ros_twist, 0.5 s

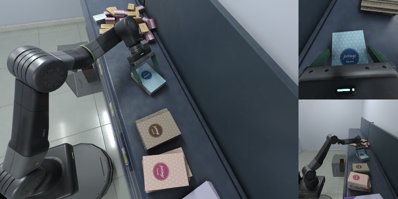R 659 246 50, 27 -66 -70, -92 -38 0, 110. Camera 461 -122 603, 25 39 -89, 93 -35 11

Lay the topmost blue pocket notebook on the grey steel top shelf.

twist: {linear: {x: -0.002, y: -0.001, z: -0.002}, angular: {x: 0.00, y: 0.00, z: 0.00}}
gripper: {position: 0.101}
